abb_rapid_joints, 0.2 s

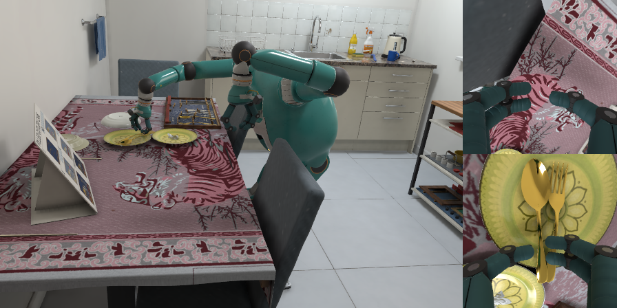R joints 97 48 -70 73 -110 88 -78, 636 -206 50, 13 -19 -97, 56 -79 23, 13, tips 0 -16 130, 12 14 131, -12 15 131. L joints 109 113 -69 99 -71 103 34, 401 498 288, 0 0 -100, 94 34 0, 21, tips 0 20 130, 12 -18 130, -12 -18 130. Torso joints 399. Base. Camera 805 1587 690, -31 -87 -38, -95 31 6
T_ROB_R: MoveAbsJ [97.1,47.7,-69.7,73.3,-109.5,88.1,-77.9], vmax, fine, tool0;
T_ROB_R: g_MoveTo 13.4;
T_ROB_R: Set_thumb [0.0,-15.8,129.6];
T_ROB_R: Set_index [11.5,14.5,131.0];
T_ROB_R: Set_middle [-11.5,14.9,130.7];
T_ROB_L: MoveAbsJ [108.6,113.4,-68.8,98.9,-70.9,102.7,34.2], vmax, fine, tool0;
T_ROB_L: g_MoveTo 21.4;
T_ROB_L: Set_thumb [0.0,20.2,129.7];
T_ROB_L: Set_index [11.5,-18.4,130.3];
T_ROB_L: Set_middle [-11.5,-18.3,130.3];
Set_torso [398.6];
Set_base [0.0,0.0,0.0];

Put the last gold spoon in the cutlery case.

T_ROB_R: MoveAbsJ [97.4,47.0,-69.9,72.2,-109.5,87.8,-79.2], vmax, fine, tool0;
T_ROB_R: g_MoveTo 13.5;
T_ROB_R: Set_thumb [0.0,-15.9,129.5];
T_ROB_R: Set_index [11.5,15.0,131.7];
T_ROB_R: Set_middle [-11.5,15.0,130.6];
T_ROB_L: g_MoveTo 21.5;
T_ROB_L: Set_thumb [0.0,20.7,129.7];
T_ROB_L: Set_index [11.5,-18.5,130.2];
T_ROB_L: Set_middle [-11.5,-18.4,130.3];
Set_base [0.1,0.0,0.0];
